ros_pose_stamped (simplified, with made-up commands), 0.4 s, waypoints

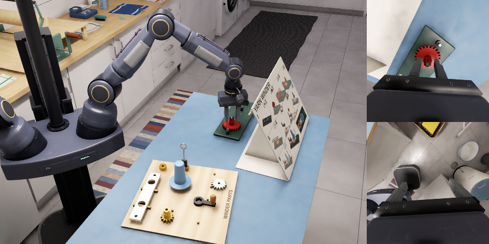R 375 -424 1169, 0 0 -100, 0 -100 0, 110. L 271 650 918, 1 0 -100, -33 -94 0, 33. Base. Camera 1341 -19 1768, -76 32 -57, 41 91 -4
right_pose: {position: {x: 0.3746, y: -0.4240, z: 1.1685}, orientation: {x: 1.000, y: 0.000, z: -0.001, w: 0.000}}
right_gripper: {position: 0.1100}
left_pose: {position: {x: 0.2710, y: 0.6503, z: 0.9182}, orientation: {x: 0.986, y: -0.166, z: 0.003, w: 0.001}}
left_gripper: {position: 0.0327}
base: {forward: 0.0000, left: 0.0000, turn_left: 0.000}

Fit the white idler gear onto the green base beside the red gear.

right_pose: {position: {x: 0.3744, y: -0.4238, z: 1.1689}, orientation: {x: 1.000, y: 0.000, z: 0.000, w: 0.000}}
left_pose: {position: {x: 0.2710, y: 0.6510, z: 0.9183}, orientation: {x: 0.986, y: -0.166, z: 0.003, w: 0.000}}
left_gripper: {position: 0.0677}
